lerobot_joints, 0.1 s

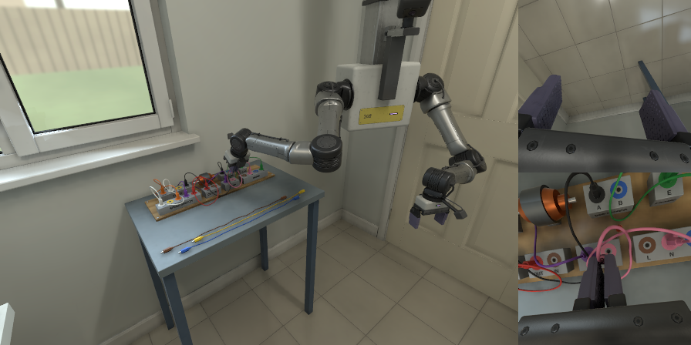R joints 70 16 100 115 -82 -64 24, 95 -670 910, -46 -25 -85, -46 89 -1, 5. L joints 40 13 -62 95 41 -102 64, 448 9 765, 0 0 -100, 0 -100 0, 94. Torso joints 314. Base. Camera 1133 -692 1371, -90 12 -43, 15 99 -5
{"right_j1.pos": 70.1, "right_j2.pos": 15.6, "right_j3.pos": 100.4, "right_j4.pos": 115.0, "right_j5.pos": -82.1, "right_j6.pos": -64.0, "right_j7.pos": 23.7, "right_grip.pos": 5, "left_j1.pos": 39.6, "left_j2.pos": 12.7, "left_j3.pos": -62.4, "left_j4.pos": 94.6, "left_j5.pos": 41.1, "left_j6.pos": -101.9, "left_j7.pos": 63.9, "left_grip.pos": 100, "t1.pos": 313.8, "forward.pos": 0.0, "left.pos": 0.0, "turn_left.pos": 0.0}

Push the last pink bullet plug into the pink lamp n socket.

{"right_j1.pos": 69.0, "right_j2.pos": 15.8, "right_j3.pos": 102.2, "right_j4.pos": 114.8, "right_j5.pos": -80.2, "right_j6.pos": -63.1, "right_j7.pos": 23.2, "right_grip.pos": 0, "left_j1.pos": 39.6, "left_j2.pos": 12.7, "left_j3.pos": -62.3, "left_j4.pos": 94.6, "left_j5.pos": 41.1, "left_j6.pos": -101.8, "left_j7.pos": 63.9, "left_grip.pos": 100, "t1.pos": 313.9, "forward.pos": -0.1, "left.pos": 0.0, "turn_left.pos": 0.0}
